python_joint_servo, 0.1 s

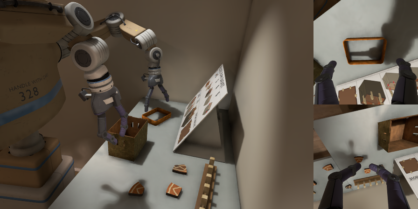R joints 132 26 -109 105 -72 20 104, 438 -182 163, 23 8 -97, 38 91 17, 19, tips 0 -20 145, 0 16 145. L joints 121 24 -127 80 -59 25 25, 515 247 74, 14 -10 -98, 55 84 -1, 126, tips 0 82 141, 0 -81 143. Torso joints 390. Base. Camera 576 -675 495, -6 91 -41, 99 9 6
right.servo_j([2.298, 0.450, -1.902, 1.833, -1.250, 0.354, 1.813])
right.gripper.move(0.019)
right.move_thumb(0.000, -0.020, 0.145)
right.move_index(0.000, 0.016, 0.145)
left.servo_j([2.108, 0.412, -2.209, 1.396, -1.033, 0.437, 0.437])
left.gripper.move(0.126)
left.move_thumb(0.000, 0.082, 0.141)
left.move_index(0.000, -0.081, 0.143)
torso.move(0.390)
base.move(0.000, 0.000, 0.000)

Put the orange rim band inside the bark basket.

right.gripper.move(0.021)
right.move_thumb(0.000, -0.019, 0.146)
right.move_index(0.000, 0.018, 0.146)
left.servo_j([2.043, 0.410, -2.210, 1.397, -0.998, 0.378, 0.446])
left.move_thumb(0.000, 0.082, 0.142)
